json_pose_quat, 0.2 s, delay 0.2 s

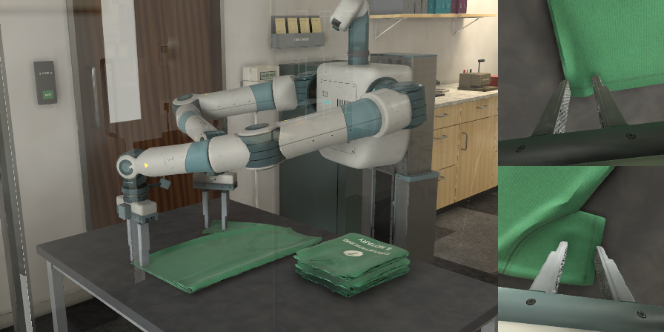R 473 -142 14, 1 0 -100, 77 -64 1, 43. L 758 14 14, 0 1 -100, -27 96 1, 35. Base. Camera 1114 1440 610, -42 -88 -23, -90 44 -2
{"right": {"position": [0.473, -0.142, 0.014], "rotation": [0.002, 0.906, 0.423, 0.004], "gripper": 0.043}, "left": {"position": [0.758, 0.014, 0.014], "rotation": [0.002, -0.139, 0.990, 0.003], "gripper": 0.035}, "base": [0.000, 0.000, 0.000]}

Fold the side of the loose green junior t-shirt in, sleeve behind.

{"right": {"position": [0.471, -0.141, 0.011], "rotation": [0.000, 0.906, 0.423, 0.003], "gripper": 0.033}, "left": {"position": [0.756, 0.016, 0.010], "rotation": [-0.002, -0.139, 0.990, 0.002], "gripper": 0.025}}
